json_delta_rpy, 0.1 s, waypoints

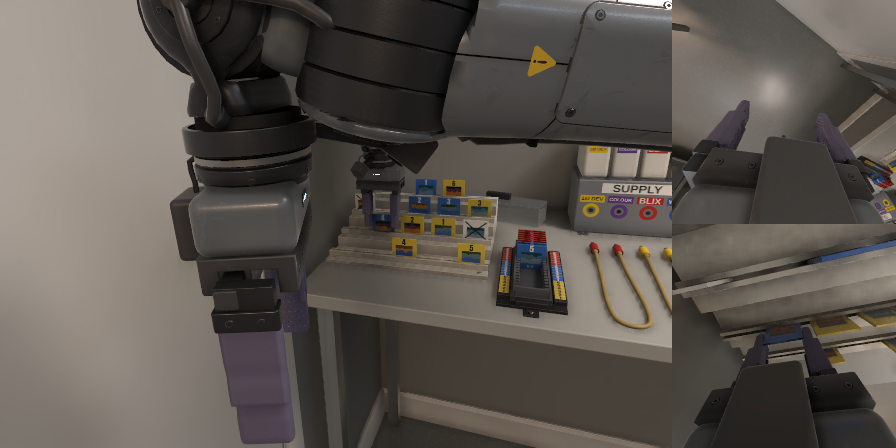R 424 -483 71, 0 0 -100, -93 36 0, 50. L 539 199 221, 0 0 -100, 0 -100 0, 94. Base. Camera 487 438 397, 4 -94 -34, -100 -2 -6

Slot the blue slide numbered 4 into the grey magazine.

{"right": {"position": {"x": -0.2, "y": 0.2, "z": 16.1}, "rotation": {"roll": -0.3, "pitch": -0.3, "yaw": 0.0}, "grip": 0.50}, "base": {"forward": 0.2, "left": 0.0, "turn_left": 0.0}}
